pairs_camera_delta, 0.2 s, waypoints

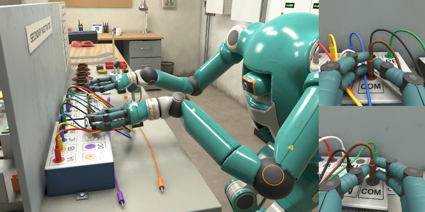R -260 -67 1078, -93 22 -28, -35 -35 87, 5, tips 0 -11 145, 12 11 146, -12 11 146. L -176 36 744, -97 17 -18, -22 -27 94, 4, tips 0 9 144, 12 -11 146, -12 -12 146. Base. Camera 1189, 1 -94 -34

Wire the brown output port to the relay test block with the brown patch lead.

R: position x=-1 y=+8 z=+3 rotation rx=+0.1 ry=+0.3 rz=-0.6 grip=-5 thumb thumb_x=+0 thumb_y=+29 thumb_z=-18 index index_x=+0 index_y=-27 index_z=-15 middle middle_x=+0 middle_y=-28 middle_z=-15 | L: position x=+0 y=+5 z=+2 rotation rx=+0.1 ry=+0.1 rz=-0.4 grip=-4 thumb thumb_x=+0 thumb_y=-30 thumb_z=-20 index index_x=+0 index_y=+25 index_z=-13 middle middle_x=+0 middle_y=+26 middle_z=-14 | base forward=+0 left=+0 turn_left=+0.0
